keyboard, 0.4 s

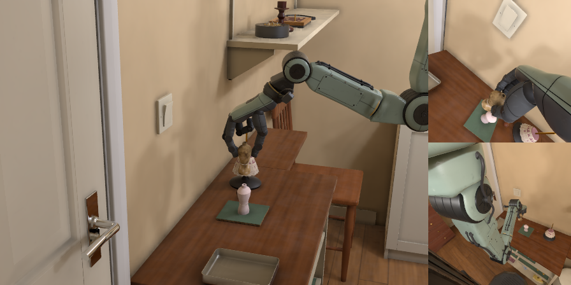R 88 495 1405, 0 100 1, -98 0 20, 28, tips 20 33 148, 31 81 150, 8 79 149, -14 52 67. Camera 713, 0 32 95, 100 -1 0

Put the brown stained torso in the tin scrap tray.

> a8 f30 s100 x15
